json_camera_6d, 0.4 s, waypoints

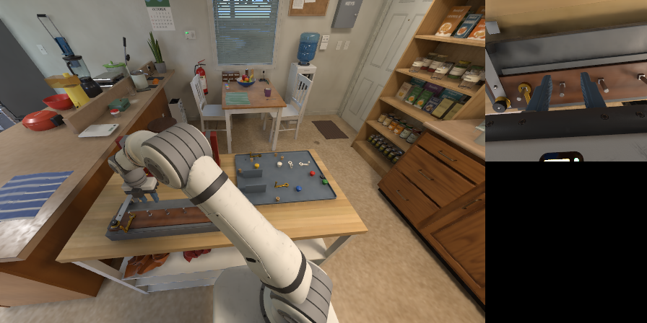R -396 164 695, 0 73 68, 100 -4 5, 40. Base. Camera 731, 0 -73 -68
{"arm": {"position": [-0.396, 0.164, 0.695], "rotation": [-0.063, -0.683, 0.728, 0.998, -0.041, 0.047], "gripper": 0.040}, "base": [0.000, 0.000, 0.000]}

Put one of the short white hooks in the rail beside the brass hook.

{"arm": {"position": [-0.257, 0.115, 0.748], "rotation": [-0.036, -0.682, 0.730, 0.999, -0.026, 0.025], "gripper": 0.040}, "base": [0.000, 0.000, 0.000]}
